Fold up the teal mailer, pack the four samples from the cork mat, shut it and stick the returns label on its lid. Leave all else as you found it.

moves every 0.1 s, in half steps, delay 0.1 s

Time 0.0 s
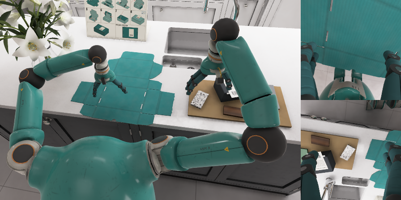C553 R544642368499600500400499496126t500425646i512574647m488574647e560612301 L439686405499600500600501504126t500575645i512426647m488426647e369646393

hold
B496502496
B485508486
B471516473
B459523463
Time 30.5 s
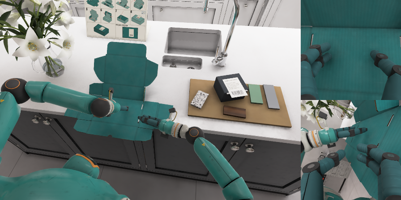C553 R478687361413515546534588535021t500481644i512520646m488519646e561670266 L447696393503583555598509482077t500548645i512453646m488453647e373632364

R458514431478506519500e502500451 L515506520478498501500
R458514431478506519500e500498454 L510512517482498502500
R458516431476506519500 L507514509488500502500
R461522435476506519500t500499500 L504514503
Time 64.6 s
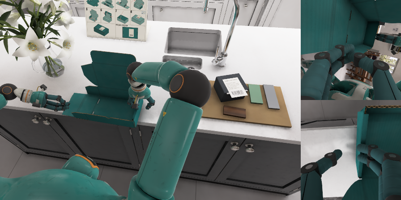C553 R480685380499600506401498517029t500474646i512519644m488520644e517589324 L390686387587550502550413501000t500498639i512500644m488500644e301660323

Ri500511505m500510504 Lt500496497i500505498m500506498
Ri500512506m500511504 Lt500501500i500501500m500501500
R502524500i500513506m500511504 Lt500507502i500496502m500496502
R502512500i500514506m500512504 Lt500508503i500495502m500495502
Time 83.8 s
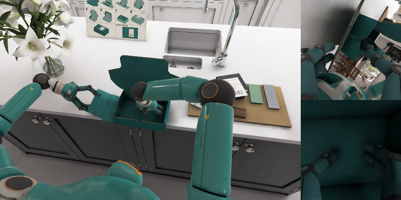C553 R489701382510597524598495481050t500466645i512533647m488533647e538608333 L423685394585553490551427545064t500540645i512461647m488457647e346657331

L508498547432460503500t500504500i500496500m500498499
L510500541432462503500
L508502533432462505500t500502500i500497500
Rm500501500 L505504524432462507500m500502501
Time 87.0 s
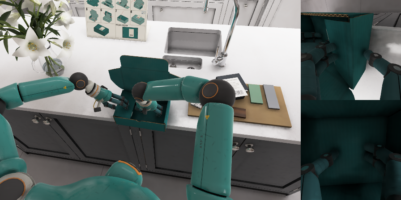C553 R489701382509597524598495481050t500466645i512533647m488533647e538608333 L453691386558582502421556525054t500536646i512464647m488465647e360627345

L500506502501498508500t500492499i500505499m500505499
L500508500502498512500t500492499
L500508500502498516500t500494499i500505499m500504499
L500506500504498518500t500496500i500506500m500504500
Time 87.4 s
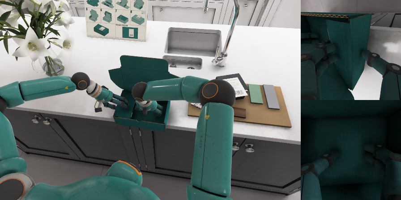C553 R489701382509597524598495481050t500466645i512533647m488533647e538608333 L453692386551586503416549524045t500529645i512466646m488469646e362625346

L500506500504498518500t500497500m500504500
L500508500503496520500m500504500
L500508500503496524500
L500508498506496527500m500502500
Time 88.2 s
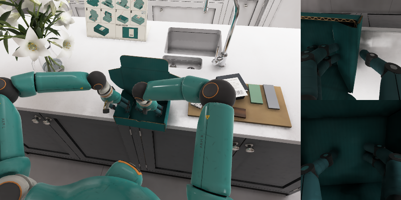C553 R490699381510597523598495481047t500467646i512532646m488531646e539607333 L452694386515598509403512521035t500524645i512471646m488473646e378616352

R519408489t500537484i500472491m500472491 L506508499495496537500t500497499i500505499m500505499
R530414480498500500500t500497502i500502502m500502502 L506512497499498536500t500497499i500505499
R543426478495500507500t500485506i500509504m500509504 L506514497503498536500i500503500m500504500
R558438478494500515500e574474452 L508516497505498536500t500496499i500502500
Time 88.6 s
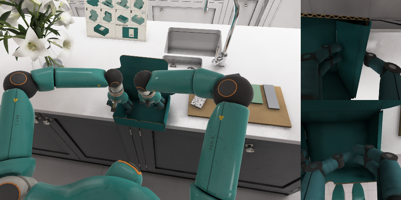C553 R496680378508597522598496481021t500482643i512520645m488520645e548597325 L452695386488599508403487519030t500523644i512476645m488477645e395614355

R574450478491498521500e591490443 L508518497507498535500t500495499i500502500m500503500
R568464481491498521500e584504448 L508514497506498531500t500493499i500503500m500504500
R539482489 L506508497t500492498i500503500m500504499
R510500497499500504500m500501500 L500508498501500504500t500491498i500504500m500505499
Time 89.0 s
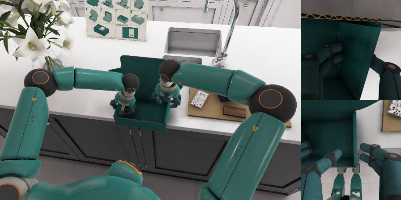C553 R508672374495598518598508482035t500473645i512525647m488525647e564595315 L453697385467594511407466516028t500523645i512477646m488478646e408614356

R496502503 Lt500489497m500505499
Lt500489496i500505499m500507498
L498508500t500489496i500506498m500508498
L496508501498500498500
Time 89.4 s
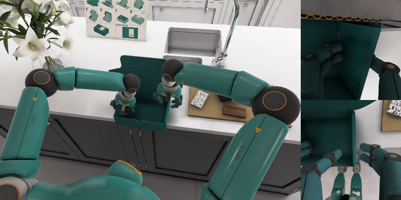C553 R508672374494598518598509482036t500473645i512525647m488526647e564596315 L453697386468594512407466516027t500522645i512477646m488477646e407614356

L494506501496502488500t500487496i500508499m500510498
L494504501495502480500
L492504501495500478500t500486495i500509498m500511497
L494504501495500476500t500486495i500511497m500513497e453500496
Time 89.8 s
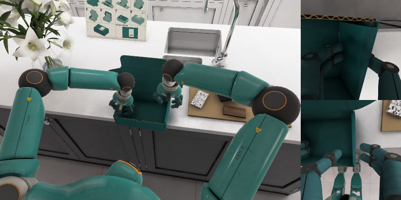C553 R508672374494598518598509482036t500473645i512525647m488526647e564596315 L452697386479597510404478518023t500518644i512477646m488478646e400614356

L494502503495502476500t500486495i500513496m500514496
L494502503495502476500
L492502503493502477500t500485494i500514496m500516495
L494502503495502480500t500485494
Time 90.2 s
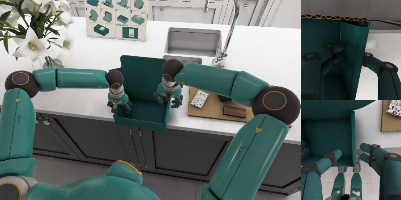C553 R508672374494598518598509482036t500473645i512525647m488526647e564595315 L451697386496600506402495519019t500516643i512479646m488479646e389615355

L496502501t500485494i500515495m500517494
Lt500484494i500515495m500518494
Lt500484493i500516494m500519493
Lt500483493i500517494m500519493
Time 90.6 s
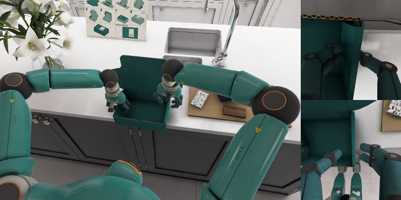C553 R508672374494598518598509482036t500473645i512525647m488526647e564595315 L451697386501600506402500520015t500514643i512482646m488482646e386615354

Lt500482492i500516494m500519493
Lt500482492i500515495m500518493
Lt500483492i500515494m500517492
Lm500515494
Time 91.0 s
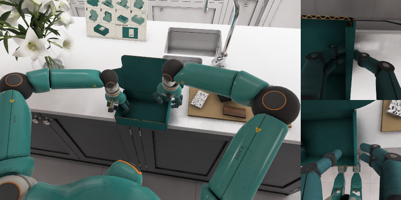C553 R508672374494598518598509482036t500473645i512525647m488526647e564595315 L451697386501600505402500520004t500509641i512488644m488488645e386615354

Lt500485493i500513495
L502504500501498508500
L504508499502498518500m500516493
L506510499505498522500
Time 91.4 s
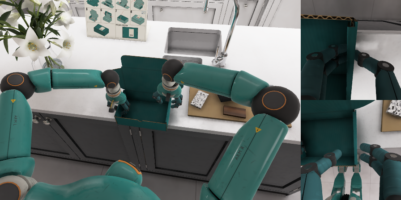C553 R508672374494598518598509482036t500473645i512525647m488526647e564595315 L451697386495600506402494519004t500509642i512488644m488488645e390615355

L506514499505500522500t500481490i500515494m500518492
L504518499503500522500t500478488i500516493m500520491
L504520497503498520500t500477487i500516493
L504520497502498514500t500475485i500518492
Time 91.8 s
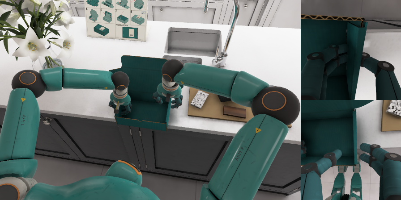C553 R508672374494598518598509482036t500473645i512525647m488526647e564596315 L452697386480597510404478518004t500510643i512490643m488490644e399614356

L502520500501500504500i500518492m500519491
L498516500497502492500t500473484i500518492m500519491
L496512501494502483500
L496510501493500481500t500472483m500520491
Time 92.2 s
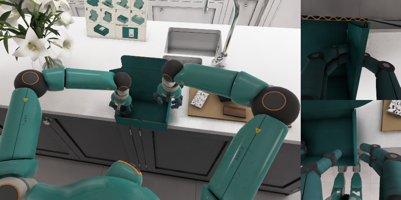C553 R508672374494598517598509482036t500473645i512525647m488526647e564596315 L452697386484598509403483519003t500511643i512490643m488491644e397614356

L496508501495500480500
L496504501495502478500i500519491m500520490
L496502501495502480500
L498502500496500488500t500474484i500521489m500522488
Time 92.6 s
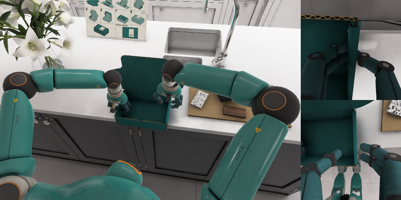C553 R508672374494598518598509482036t500473645i512525647m488526647e564596315 L451697386499600506402498520003t500509642i512489644m488489645e388616355

hold
L500502500500500498500
hold
L502504500500500502500t500477487i500520490m500521489
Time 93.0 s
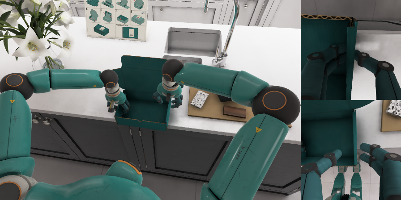C553 R508672374494598518598509482036t500473645i512525647m488526647e564595315 L451697386501600505402500520003t500509642i512489644m488489645e386616355

L504510499502498518500t500482491i500516492m500517492
L506516499507498533500
L508522497507498539500t500479489i500518491m500519491
L506528497507498539500t500475485i500519490m500521489
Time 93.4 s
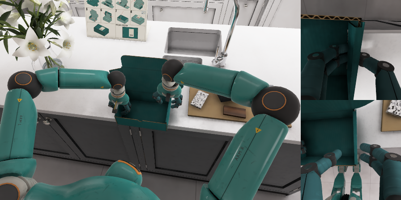C553 R508672374494598518598509482036t500473645i512525647m488526647e564595315 L452697386482598509404480518003t500511643i512490643m488491644e398614356

L504526497505498526500t500472482i500518491m500520490
L500522498501500510500t500477487i500513495m500514494
L496516501498500498500t500491496i500504499m500504499
L496510501497500492500t500499500i500498501m500498501
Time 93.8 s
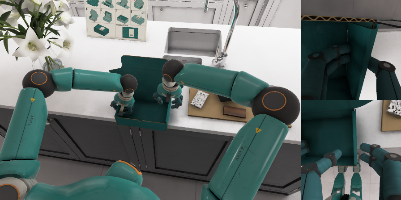C553 R508672374494598517598509482036t500473645i512525647m488526647e564596315 L452698386472595511406471517004t500513644i512492642m488492642e404614356

L496504501497502492500t500501500i500497501m500497501
L494498501497502492500t500502500i500495501m500495501
L496492501t500503500i500495501m500495501
L498488500499500496500t500510500i500487502m500487502
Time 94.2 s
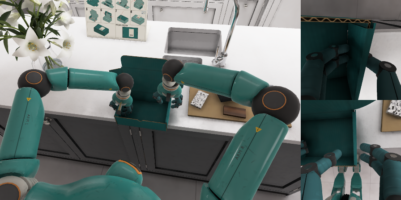C553 R508672374494598518598509482036t500473645i512525647m488526647e564596315 L452698386477597510405476518011t500516644i512488643m488488644e400614356

L500480500496500486500t500509501i500489503
L498472502494500473500i500491503m500490502
L492462503494500469500t500504501i500495502
R498502500 L488452502494502473500
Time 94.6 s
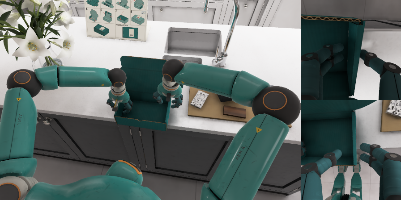C553 R508672374494598518598509482036t500473645i512525647m488526647e564595315 L451691386494600507402492519031t500525645i512477646m488477646e390612354

L486442502496502484500e457476484
L482442504497500494500i500499500m500499501e476470485
L477468507
L469504508
